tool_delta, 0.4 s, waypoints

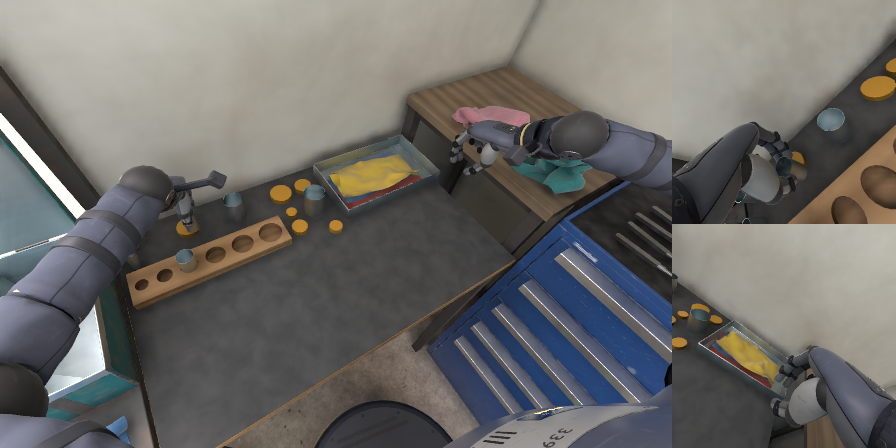R 311 452 521, -11 98 18, -50 -21 84, 23, tips 15 28 125, 24 66 126, 6 65 125, -10 40 66, -21 39 60. L -283 573 438, 0 100 0, 36 0 -93, 22, tips 16 -27 124, 24 -64 125, 6 -65 125, -10 -43 56, -22 -42 51. Base. Camera 665, 6 80 60, 100 -8 0

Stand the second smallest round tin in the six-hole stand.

R500500500500500500501t500499500i500500500m500500500r500500500l500500500 L454531498500500500486t501486496i498508498m500507497r500500500l501501501 B500500500
